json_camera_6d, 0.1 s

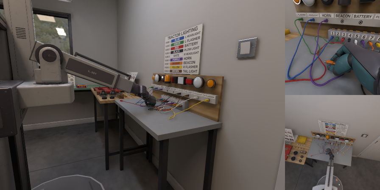R 52 81 1204, -20 67 72, 91 -15 39, 0, tips 18 38 121, 15 65 123, 7 36 86, -9 31 78, -18 32 70. Base. Camera 1074, 2 -99 -17
{"arm": {"position": [0.052, 0.081, 1.204], "rotation": [-0.373, -0.727, 0.576, 0.907, -0.155, 0.392], "gripper": 0.000, "thumb": [0.018, 0.038, 0.121], "index": [0.015, 0.065, 0.123], "middle": [0.007, 0.036, 0.086], "ring": [-0.009, 0.031, 0.078], "little": [-0.018, 0.032, 0.070]}, "base": [0.000, 0.000, 0.000]}

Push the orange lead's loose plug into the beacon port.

{"arm": {"position": [0.052, 0.082, 1.204], "rotation": [-0.373, -0.726, 0.577, 0.907, -0.156, 0.391], "gripper": 0.000, "thumb": [0.020, 0.068, 0.106], "index": [0.021, 0.035, 0.111], "middle": [0.007, 0.034, 0.082], "ring": [-0.009, 0.030, 0.074], "little": [-0.017, 0.031, 0.066]}, "base": [0.000, 0.000, 0.000]}
